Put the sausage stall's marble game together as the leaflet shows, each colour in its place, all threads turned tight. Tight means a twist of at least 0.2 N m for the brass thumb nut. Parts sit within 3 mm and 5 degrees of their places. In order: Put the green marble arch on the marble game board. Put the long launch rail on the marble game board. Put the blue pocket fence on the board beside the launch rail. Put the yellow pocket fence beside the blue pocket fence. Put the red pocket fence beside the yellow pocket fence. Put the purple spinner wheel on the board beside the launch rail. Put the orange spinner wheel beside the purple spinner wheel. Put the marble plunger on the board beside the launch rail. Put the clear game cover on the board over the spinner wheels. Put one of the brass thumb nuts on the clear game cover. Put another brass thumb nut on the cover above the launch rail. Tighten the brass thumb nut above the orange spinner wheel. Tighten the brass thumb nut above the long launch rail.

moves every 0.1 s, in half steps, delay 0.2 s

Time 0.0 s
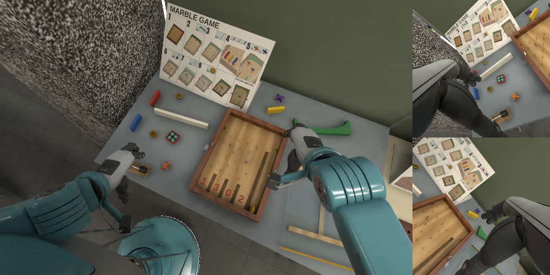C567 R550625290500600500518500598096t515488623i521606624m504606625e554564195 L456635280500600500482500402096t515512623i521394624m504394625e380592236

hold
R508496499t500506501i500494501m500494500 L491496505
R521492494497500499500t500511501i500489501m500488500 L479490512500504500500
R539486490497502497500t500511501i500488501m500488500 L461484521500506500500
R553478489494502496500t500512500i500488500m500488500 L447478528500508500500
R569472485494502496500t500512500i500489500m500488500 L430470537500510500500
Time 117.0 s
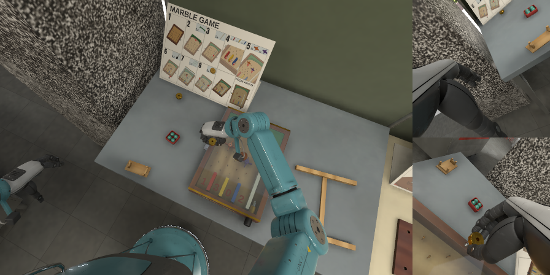C567 R507680322500600500409500542018t515528624i524562626m506562625e552631247 L380671285500600500477500403096t515512623i521394624m504394625e327625205

R500508500508502504500
R500508500505500502500
R498510501
R499512498
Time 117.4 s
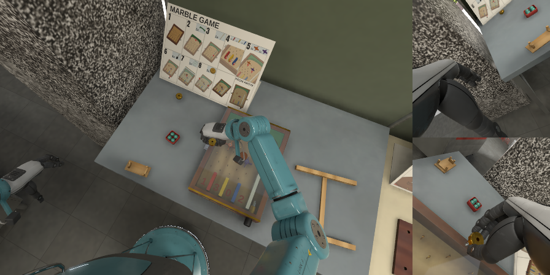C567 R507682322498600505410496543018t515528624i524562626m506562625e552632245 L380671285500600500477500403096t515512623i521394624m504394625e327625205

R499512498
R500510500
R500508500
R500504500
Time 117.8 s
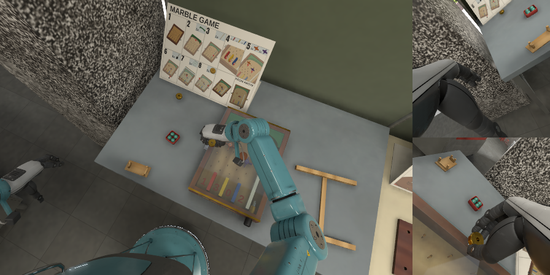C567 R507684322498600505410496543018t515528624i524562626m506562625e552633245 L380671285500600500477500403096t515512623i521394624m504394625e327625205

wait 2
R500502500t501509498i499495498m500496498
R500504500t501500500i500500501m500499500
R500502500t500499500i500501500m500501500
Rt500499500i500502500m500502500
R500500500t500498500i500502499m500503500
R500496500t500498500i500503500m500503500
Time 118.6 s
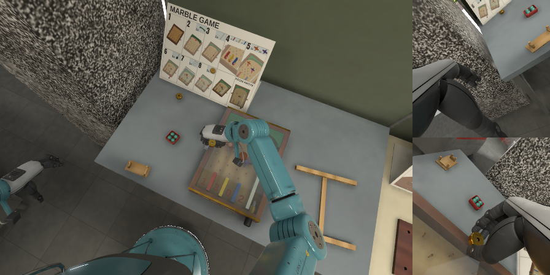C567 R507685322498600505410496543021t515526625i524563626m506563626e551633245 L380671285500600500477500403096t515512623i521394624m504394625e327625205

R500484500t500492500i500510500m500509500
R498470501500502500500t500491500i500511500m500510500
R493454505500512500500t500495500
R485446512498526501500m501504500
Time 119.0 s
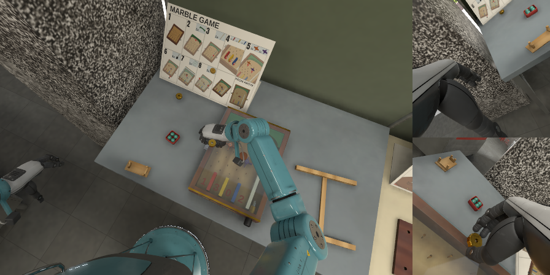C567 R507683322498600505410496543032t515522625i524569626m506569625e552633245 L380671285500600500477500403096t515512623i521394624m504394625e327625205

R461452527497540499500
R441466541497550499500i499500500
R433480544498548501500
R442490539498542501500
